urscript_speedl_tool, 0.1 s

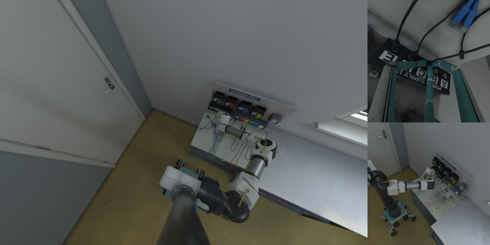R 351 1112 622, 9 78 61, -97 -8 24, 4, tips 0 -12 194, 4 5 200, -2 5 201. Base. Camera 1943, 0 91 42, 100 0 0

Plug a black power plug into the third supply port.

speedl(in_tool([0.000, 0.000, 0.000, 0.00, 0.00, 0.00]), a=5)
rq_move(125)
set_thumb([0.000, 0.000, 0.000])
set_index([0.000, 0.000, 0.000])
set_middle([0.000, 0.000, 0.000])
set_base([0.000, 0.000, 0.00])
